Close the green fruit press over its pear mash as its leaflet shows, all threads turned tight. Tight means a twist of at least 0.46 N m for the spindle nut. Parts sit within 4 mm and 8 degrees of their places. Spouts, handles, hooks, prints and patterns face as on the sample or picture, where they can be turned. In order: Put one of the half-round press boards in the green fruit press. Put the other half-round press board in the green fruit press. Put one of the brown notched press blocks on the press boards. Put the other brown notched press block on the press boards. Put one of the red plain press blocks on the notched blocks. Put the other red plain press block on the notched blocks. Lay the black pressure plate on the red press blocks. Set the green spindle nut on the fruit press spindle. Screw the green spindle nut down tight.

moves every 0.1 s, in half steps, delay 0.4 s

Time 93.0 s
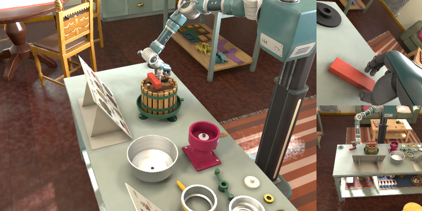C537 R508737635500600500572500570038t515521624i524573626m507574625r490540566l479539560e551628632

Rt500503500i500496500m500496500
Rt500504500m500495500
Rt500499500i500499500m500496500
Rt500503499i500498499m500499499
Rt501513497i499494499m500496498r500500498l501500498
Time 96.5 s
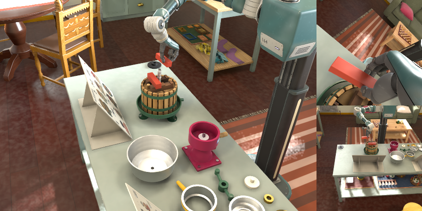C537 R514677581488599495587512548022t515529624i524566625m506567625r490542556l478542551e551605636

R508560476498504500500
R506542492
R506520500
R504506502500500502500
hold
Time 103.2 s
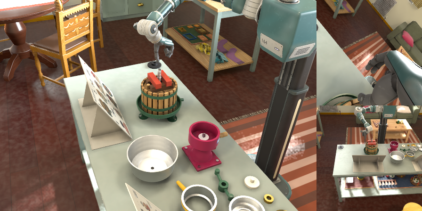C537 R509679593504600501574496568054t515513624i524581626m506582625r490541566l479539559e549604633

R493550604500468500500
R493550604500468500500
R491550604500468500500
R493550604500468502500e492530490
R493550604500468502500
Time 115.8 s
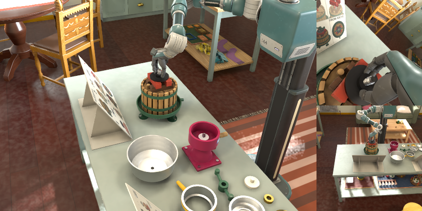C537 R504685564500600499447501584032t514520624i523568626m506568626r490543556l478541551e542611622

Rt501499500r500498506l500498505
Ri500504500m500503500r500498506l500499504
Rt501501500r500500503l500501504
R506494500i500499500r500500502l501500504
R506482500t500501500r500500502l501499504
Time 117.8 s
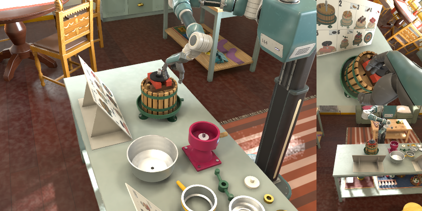C537 R521675531500600500416500555052t515513625i523580625m507580626r490540566l479539560e535603598

R559532403500464500500
R559530403498464500500
R557532405498464500500e517536428
R557532405500464500500e521542430
R557530405500464500500e525534430
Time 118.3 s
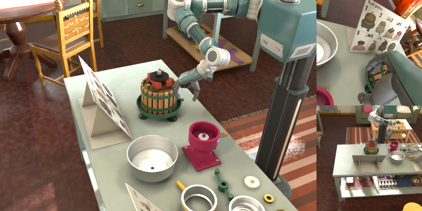C537 R534682507500600500403500525052t515513625i523580625m507580626r490540566l479539560e534608574

R557530403500462500500e529526430
R557530403500462500500e531528436
R557540407500464500500e533556446
R553552415498468500500e534590462
R547570425498472500500e538616478
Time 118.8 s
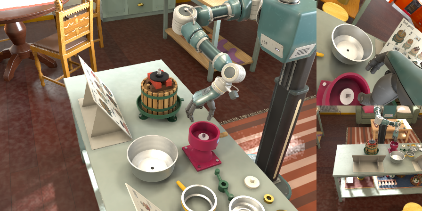C537 R546690482500600500400500494052t515513625i523580625m507580626r490540566l479539560e539614554

R541580433498474500500e546624487
R541588439500476500500e556620487
R539590440500476500500e566612487
R537586444500478500500e572598485
R531582452500480500500e572582485
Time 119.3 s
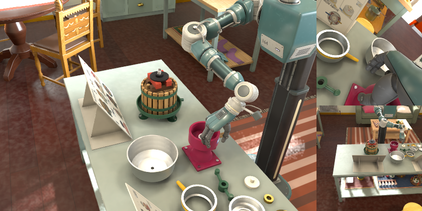C537 R558701459500600500407500464052t515513625i523580625m507580626r490540566l479539560e548629540

R522568468498486500500e558558487
R512550488e538532490
R504530500
R502514504500500500500
hold
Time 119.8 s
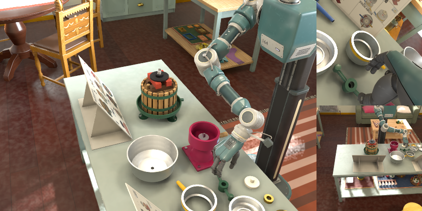C537 R567722443501600501416501446052t515513625i523580625m507580626r490540566l479539560e564655535

hold
hold
R502508506
R502518508500502502500
R504530510
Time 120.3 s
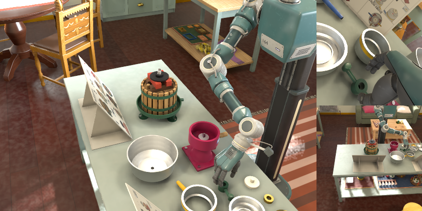C537 R568729441501600500417501444052t515513625i523580625m507580626r490540566l479539560e569659535

R504536508500502502500
R504540508
R504538506t500504500i500497500m500496500
R504532504t500505500i500498500m500497499
R504524504t501513498i500494499m499494498r500500498l500501498
R504512504t500503500i500498500m500498500r500500501l500501500
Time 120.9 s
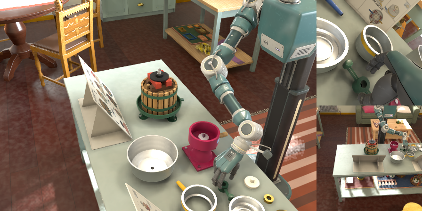C537 R568734442500600500417500445052t515513625i523580625m507580626r490540566l479539560e570661535

Rt500497500m500500501r500500501l500500501
Rm500502501r500500501
Rt500503500i500495500m500495500
Rt500505500
Ri500495500m500495500
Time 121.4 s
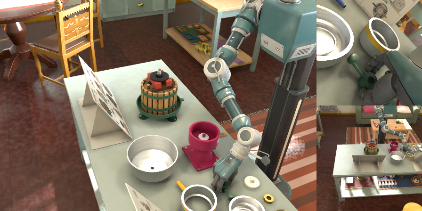C537 R568741442500600500417500445038t515522624i523575625m506575625r490540565l479540559e573663534

Rt500504500i500495500m500499500
Rt500504500i500495500
Rt500499500i500495500
Rt500508498i500496499m500494498r500500499l500500499
Rt501520495i499491497m499489496r500500497l501500497
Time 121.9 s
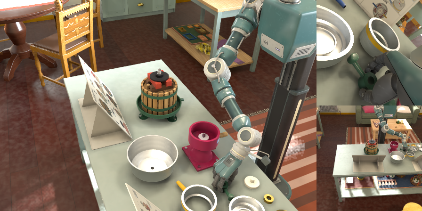C537 R568741442500600500416500445034t515522624i523571625m506572626r490540566l478539560e573663534

Rt502525493i499490497m499488496
Rr500500497l501501497
Rt503525492i498488497m500487496r500500497l501500497
Rr500500497l500500498
Rt502525492r500500497l500500498
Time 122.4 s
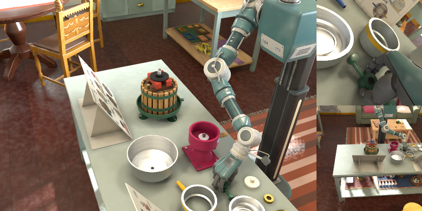C537 R568741442500600500417500445031t515523624i524568625m506571625r490540566l478539559e573663534

Rt502526492i498487496m500486496r500500497l500500498
Rt502526491l500501498
R502498504t502527491i499486496m500486495r500501498l500501498
R502488504
R502472504
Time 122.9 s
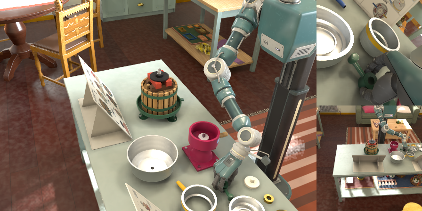C537 R568741442500600500417500445029t515525624i523567625m506570625r490540560l479540555e573663534

R500446506500502500500m499486495r499501499l500501499
R500422512502506498500
R496400518502508500500e462468506
R494390522500510500500r500501499
R492388526500512500500
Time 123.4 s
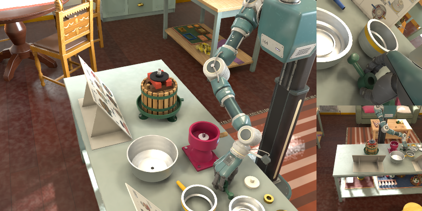C537 R568740442499600500417499445029t515525624i524567625m507570625r490541558l478541552e572662535

R490388526502514500500
R486400536502520500500e460452507
R479416550502526498500e458450513
R471438564502534498500e458456523
R465456572502538500500e458458529
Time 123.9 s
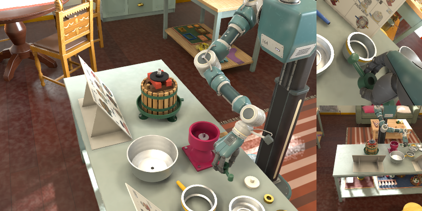C537 R565714446499600499413499451029t515525624i524567625m506570625r490542556l478542551e562655538

R465470574502538500500e462464532
R465476574502538500500e462458534
R465480574502540500500e462450534
R465482574502540500500e464446534
R465482574502540498500e466444534
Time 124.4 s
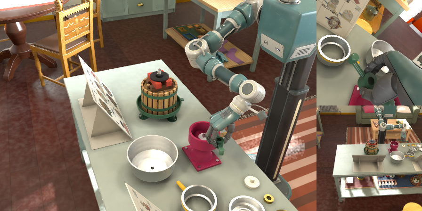C537 R559695459500600499404499473029t515525624i524567625m506570625r490542556l478542551e552644543

R465484574502540498500e468442536
R465482572500540500500e472442536
R465482572502540500500e476442536
R465482574502540498500e477440540
R467482572502540498500e482444538
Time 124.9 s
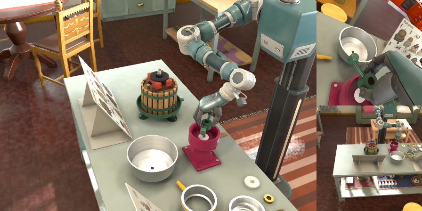C537 R549689477499600499400499507029t515525624i524567625m506570625r490542556l478542551e543632551

R465482572502540500500e486444536
R467482572502540500500t503528491i497487496r500501500
R465480572502540500500
R467482572502538498500
R467482570502538500500
